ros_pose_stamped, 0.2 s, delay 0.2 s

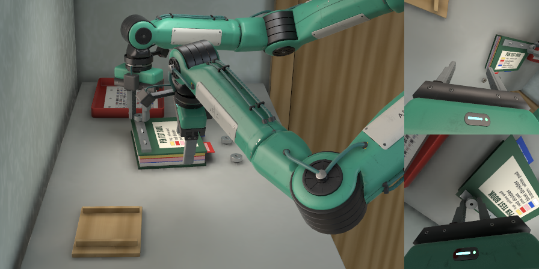R 736 -265 63, 0 0 -100, -92 40 0, 27. L 605 30 122, 9 -37 -93, 22 -90 38, 75. Base. Camera 538 1274 668, 2 -92 -39, -100 -4 3
right_pose: {position: {x: 0.7355, y: -0.2651, z: 0.0633}, orientation: {x: -0.549, y: 0.836, z: 0.002, w: 0.002}}
right_gripper: {position: 0.0271}
left_pose: {position: {x: 0.6051, y: 0.0296, z: 0.1225}, orientation: {x: 0.974, y: 0.115, z: 0.022, w: 0.192}}
left_gripper: {position: 0.0750}
base: {forward: 0.0000, left: 0.0000, turn_left: 0.000}

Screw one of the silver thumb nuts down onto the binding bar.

right_pose: {position: {x: 0.7351, y: -0.2656, z: 0.0628}, orientation: {x: -0.874, y: 0.486, z: 0.001, w: 0.002}}
right_gripper: {position: 0.0421}
left_pose: {position: {x: 0.6051, y: 0.0296, z: 0.1222}, orientation: {x: 0.974, y: 0.115, z: 0.022, w: 0.192}}
base: {forward: -0.0001, left: 0.0001, turn_left: 0.000}
